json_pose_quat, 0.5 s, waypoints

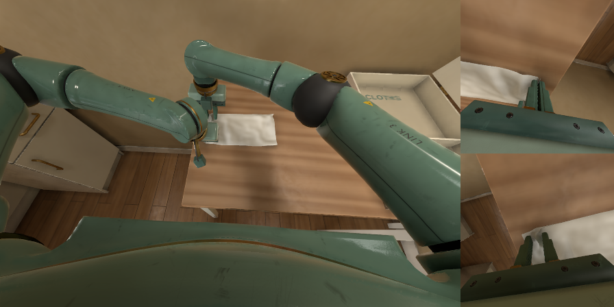R 541 95 14, 0 1 -100, -1 -100 -1, 21. L 442 106 16, 38 0 -92, 0 100 0, 3. Base. Head 3 64. Camera 167 3 459, 44 3 -90, 6 -100 0
{"right": {"position": [0.541, 0.095, 0.014], "rotation": [0.003, -1.000, 0.003, 0.000], "gripper": 0.021}, "left": {"position": [0.442, 0.106, 0.016], "rotation": [0.196, 0.001, 0.981, -0.001], "gripper": 0.003}, "base": [0.000, 0.000, 0.000], "head": [0.057, 1.109]}

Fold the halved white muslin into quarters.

{"right": {"position": [0.542, 0.091, 0.010], "rotation": [-0.001, -1.000, 0.003, 0.001], "gripper": 0.014}, "left": {"position": [0.441, 0.107, 0.013], "rotation": [0.194, 0.001, 0.981, 0.001], "gripper": 0.002}}
